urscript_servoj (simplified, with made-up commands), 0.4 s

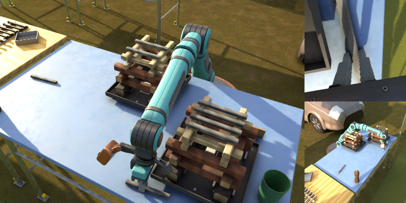R joints -2 32 66 0 70 88, 1013 35 19, 19 1 -98, 98 6 19, 14. Base. Camera 1428 260 849, -67 -30 -68, -41 91 -1
servoj([-0.0360, 0.5659, 1.1516, 0.0043, 1.2240, 1.5420])
rq_move(222)
set_base([0.000, 0.000, 0.0000])

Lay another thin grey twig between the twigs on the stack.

servoj([-0.0366, 0.5629, 1.0757, 0.0039, 1.3037, 1.5430])
rq_move(233)
set_base([0.000, 0.000, -0.0001])
